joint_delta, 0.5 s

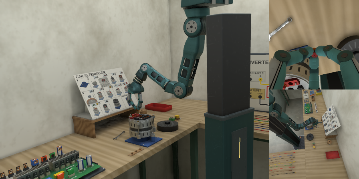R joints -17 10 112 25 -90 146, 432 160 155, 0 0 -100, -53 -85 0, 7, tips 0 -11 152, 10 6 152, -11 7 152. Torso joints 823. Base. Camera -898 1031 552, 83 -53 -18, -55 -83 -6

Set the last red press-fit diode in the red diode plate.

R504503495503500497493t500510495i487493492m514493492 B472499550
